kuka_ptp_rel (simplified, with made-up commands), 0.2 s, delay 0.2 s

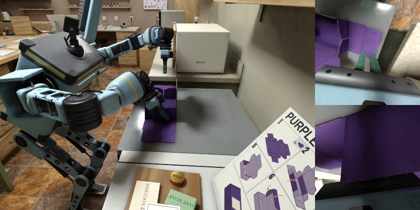R joints 132 30 -95 109 -119 79 -100, 594 -88 21, 58 4 -81, -6 100 0, 2. L joints 142 52 -87 95 111 -94 52, 534 256 119, 3 -23 -97, -9 97 -23, 14. Torso joints 280. Base. Camera 683 -837 491, -15 87 -48, 98 17 0

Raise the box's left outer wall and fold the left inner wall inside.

R: PTP_REL {A1 -0.19, A2 -0.07, A3 -0.13, A4 -0.09, A5 -0.16, A6 -0.11, A7 0.07}
R: GRIP(0.3)
L: PTP_REL {A1 -2.40, A2 0.53, A3 -1.85, A4 1.82, A5 -2.46, A6 2.92, A7 0.41}
SET_torso({t1 1.6})
